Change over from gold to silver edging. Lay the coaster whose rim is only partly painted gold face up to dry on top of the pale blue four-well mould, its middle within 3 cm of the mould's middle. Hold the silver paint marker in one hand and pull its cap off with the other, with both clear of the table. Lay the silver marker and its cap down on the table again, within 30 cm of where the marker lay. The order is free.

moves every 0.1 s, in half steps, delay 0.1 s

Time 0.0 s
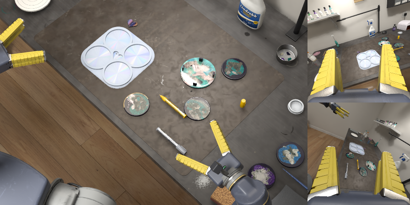C561 R523841406438507578572466560110e508877304 L398836493582507557556513418110e269837429

hold
L515510495499508504500
L540528487498518511500
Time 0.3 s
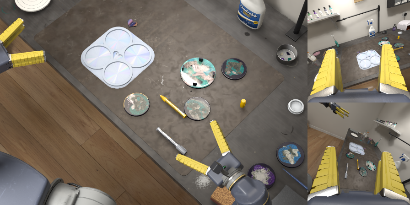C561 R523841406438507578572466560110e508877304 L400837493583508555554513417110e270835430

L558540484496526515500
L568546480495532517500
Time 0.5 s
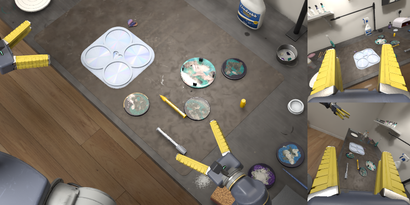C561 R523841406438507578572466560110e508877304 L404840491586512549547515413110e271834433

L569548478495534519500
L569548478496532521500
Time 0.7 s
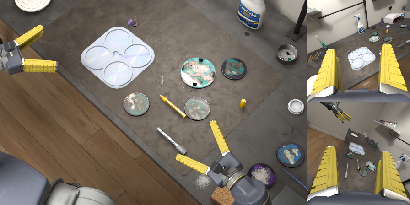C561 R523841406438507578572466560110e508877304 L412845489591518538536516408110e275829440

L567548478496532521500
L567548478497532521500
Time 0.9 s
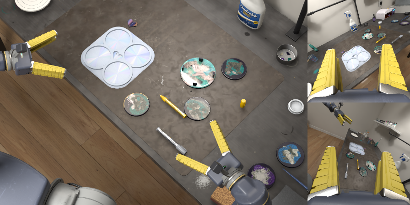C561 R523841406438507578572466560110e508877304 L420851487593525527523517404110e281822449

L567548478498532523500
L567548478498532525500
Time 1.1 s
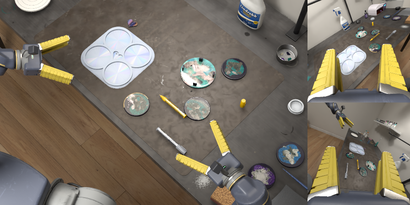C561 R523841406438507578572466560110e508877304 L429857484593534513507517402110e294809462

L568548480499530529500
L567548478501526530500
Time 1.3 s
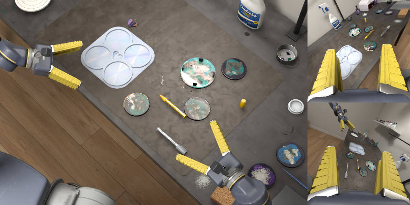C561 R523841406438507578572466560110e508877304 L435861482591540504497517402110e300804466

L567548478501522530500
L567550478501520532500
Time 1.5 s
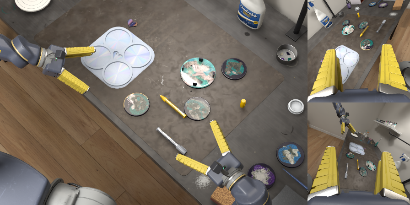C561 R523841406438507578572466560110e508877304 L442867480587550496486517402110e314794473

L568548480502514536500
L568548480502508538500
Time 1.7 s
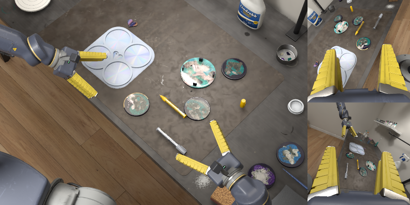C561 R523841406438507578572466560110e508877304 L452874477578562490476515404110e340781478

L566550483501500538500
L564550483501492538500
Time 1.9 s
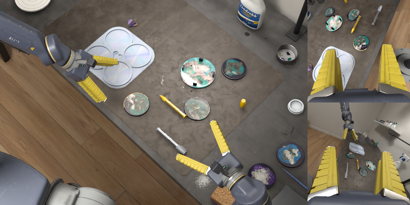C561 R523841406438507578572466560110e508877304 L459879475568572490474511404110e360773476

L552540485499490531500
L531526489499492518500e588482471
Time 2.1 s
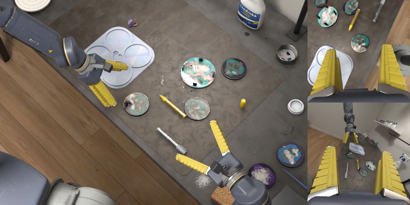C561 R523841406438507578572466560110e508877304 L465884473559580492476508403110e377768471

L515516495500494510500e538500487
L515514495499496508500e527506491
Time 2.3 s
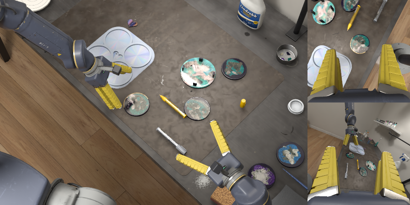C561 R523841406438507578572466560110e508877304 L466885473557582492477507403110e380768470

L517514493499496508500e527508491
L513514494499496508500e525508492
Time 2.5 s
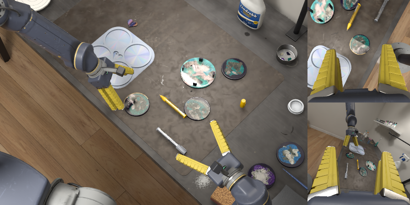C561 R523841406438507578572466560110e508877304 L468887473554584493478506403110e383769469

L513514496499494506500e523508492
L514514498497494507500e523508492
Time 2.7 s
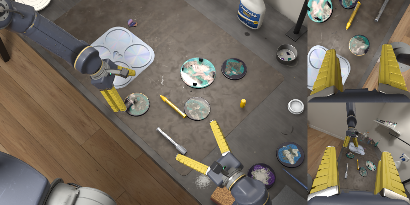C561 R523841406438507578572466560110e508877304 L470888472552585494480505402110e386770469

L516518497497494509500e529512489
L526532496496490515500e545524480
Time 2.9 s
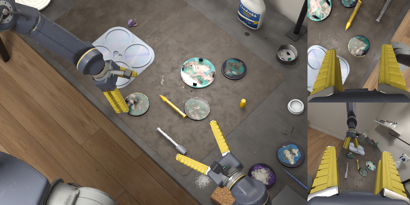C561 R523841406438507578572466560110e508877304 L472891472549587494482503402110e390772467

L531544493497488519500e553536477
L523536494498492513500
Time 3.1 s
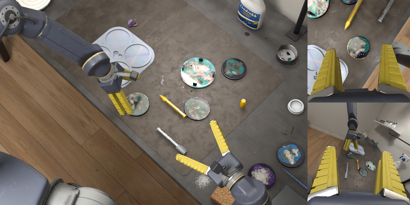C561 R523841406438507578572466560110e508877304 L475895471543590494486500401110e395776465

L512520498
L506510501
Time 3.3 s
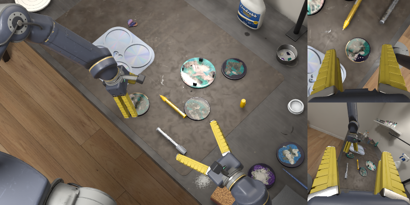C561 R523841406438507578572466560110e508877304 L477898471542591495488500401110e397778464

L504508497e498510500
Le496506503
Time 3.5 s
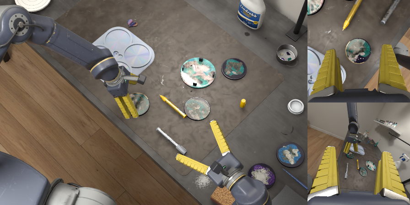C561 R523841406438507578572466560110e508877304 L477899470542591495488500401110e397780464

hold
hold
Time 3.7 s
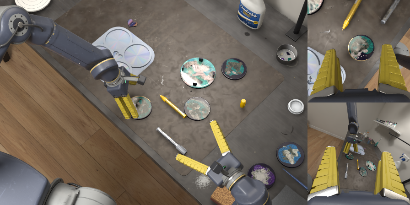C561 R523841406438507578572466560110e508877304 L477899470542591495488500401110e397780464

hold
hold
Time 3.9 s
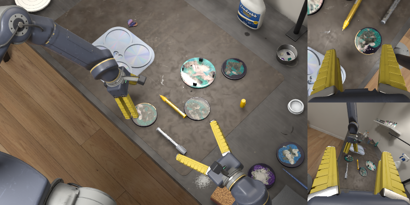C561 R523841406438507578572466560110e508877304 L477899470542591495488500401110e397780464

L515502491499510492500
L528506483497522484500
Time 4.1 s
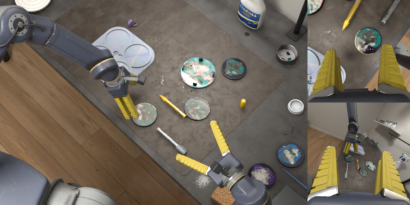C561 R523841406438507578572466560110e508877304 L478899470542590494487500401110e397780464

L524506486497524484500
L518504489498518486500
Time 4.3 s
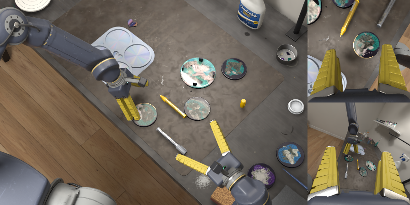C561 R523841406438507578572466560110e508877304 L481900468547588489478500403110e393786466

L513502492496510490500
L507502495
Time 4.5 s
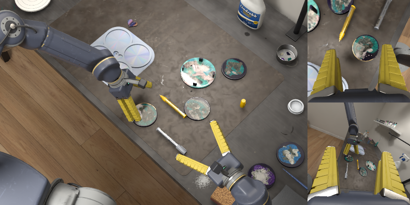C561 R523841406438507578572466560110e508877304 L483900467550585485472500404110e389791468

hold
hold
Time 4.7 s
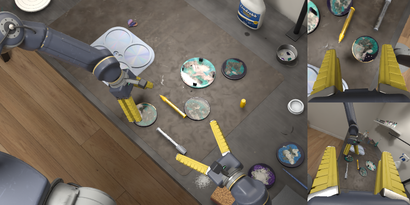C561 R523841406438507578572466560110e508877304 L483900467551585484471500404110e388794468

hold
L501502494502516502500
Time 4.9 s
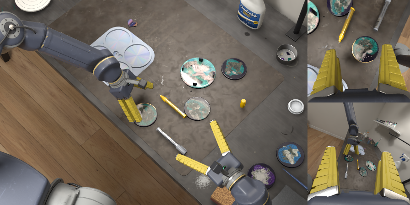C561 R523841406438507578572466560110e508877304 L483900467551585484471500404110e388794468

L506502487505532505500
L507500483505536505500
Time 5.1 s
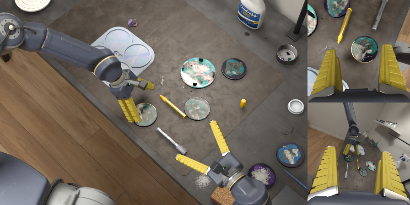C561 R523841406438507578572466560110e508877304 L483900466548585481463500407110e388795468

L507500483503536506500
L505502483503536506500
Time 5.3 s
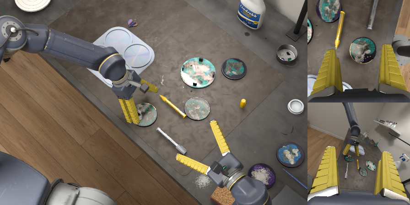C561 R523841406438507578572466560110e508877304 L484900463542587475448501415110e390799466

L506500485503536506500
L505500483503538506500
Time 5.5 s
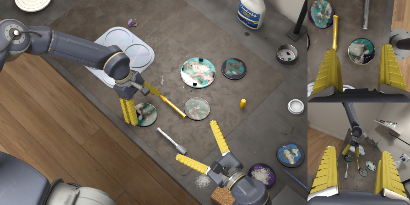C561 R523841406438507578572466560110e508877304 L485900462538588472439501421110e391800465

L505502483505538505500
L504502487505536505500
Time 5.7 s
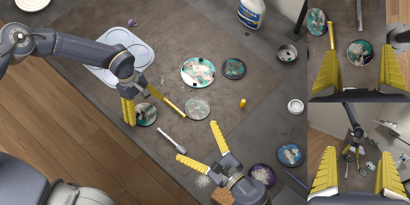C561 R523841406438507578572466560110e508877304 L485900460532589468428501430110e394801464

L504500489503532506500
L503500491503518504500
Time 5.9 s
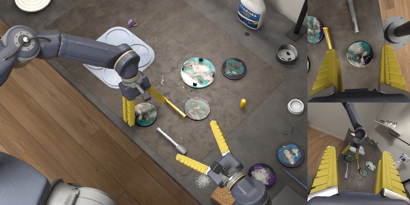C561 R523841406438507578572466560110e508877304 L486900459526590465419500441110e398802461

L503500493
L502500498500502500500
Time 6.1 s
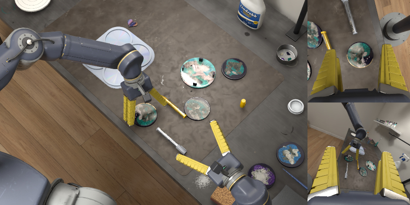C561 R523841406438507578572466560110e508877304 L486900458523591465416500445110e401803460

hold
hold
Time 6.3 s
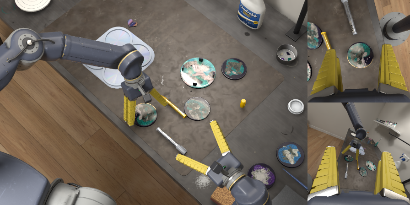C561 R523841406438507578572466560110e508877304 L486900458523591464416500446110e401803460

hold
L500516500
L500532500
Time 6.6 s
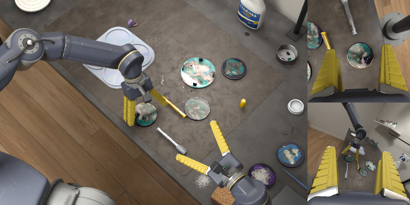C561 R523841406438507578572466560110e508877304 L486901458523591464416500446110e401804459

L500532500e501534492
L500522502e497528494
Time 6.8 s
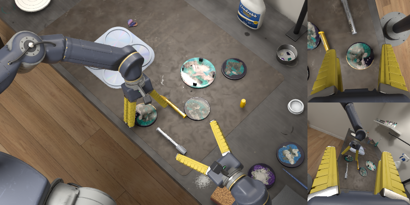C561 R523841406438507578572466560110e508877304 L486904458523590464416500446110e402806458

L500514502e497520496
L500508500e496512499
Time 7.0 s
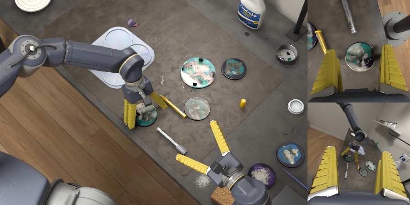C561 R523841406438507578572466560110e508877304 L486906458523591464416500446110e402809458

Le496506501
L500500502
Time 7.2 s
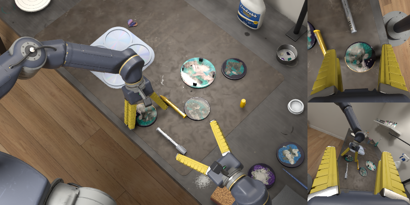C561 R523841406438507578572466560110e508877304 L486907458523591464416500446110e401811457

hold
L500500500500500500473
